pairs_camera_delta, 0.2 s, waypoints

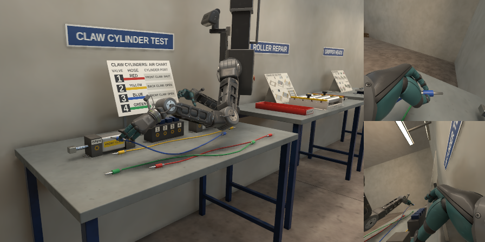R 42 -135 1767, 11 60 -80, -71 -51 -48, 96, tips 15 -12 123, 21 106 124, 4 106 125, -13 107 122. L -229 67 1080, -73 66 14, 10 -9 99, 2, tips 15 -35 124, 20 -59 125, 7 -45 62, -10 -43 56. Base. Camera 413, 1 -98 -21

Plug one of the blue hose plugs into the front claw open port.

R: position x=+0 y=+0 z=+0 thumb thumb_x=+0 thumb_y=+0 thumb_z=+0 index index_x=+0 index_y=+0 index_z=+0 middle middle_x=+0 middle_y=+0 middle_z=+0 ring ring_x=+0 ring_y=+0 ring_z=+0 | L: position x=-10 y=+0 z=-2 rotation rx=-1.0 ry=+9.3 rz=+2.0 grip=-1 thumb thumb_x=+5 thumb_y=-28 thumb_z=-12 index index_x=+1 index_y=+28 index_z=-14 middle middle_x=+0 middle_y=+0 middle_z=+0 ring ring_x=+0 ring_y=+1 ring_z=+0 | base forward=+0 left=+0 turn_left=+0.0
